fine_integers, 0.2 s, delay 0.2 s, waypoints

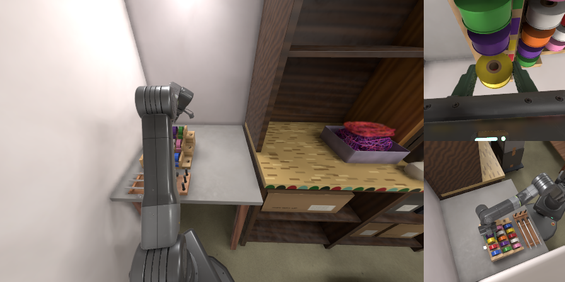R 689 -256 165, 34 47 -82, -81 59 0, 55. Base. Camera -96 -51 619, 66 -45 -60, -56 -83 0
68899,-25637,16504,-11676,22925,3706,5531,0,0,0

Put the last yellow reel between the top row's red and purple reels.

68875,-25658,15447,-11767,22917,3626,5044,95,19,-5
